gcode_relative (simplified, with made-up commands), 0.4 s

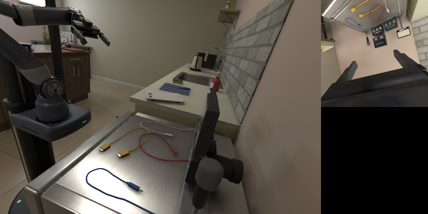R 291 72 1348, 86 -32 -40, 32 94 -5, 110. Base. Camera 805 -511 1386, -25 88 -40, 93 33 15

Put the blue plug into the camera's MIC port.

G91 G1 X1.0 Y-1.9 Z-0.1
M100 (base) 9.9 -46.8 0.0
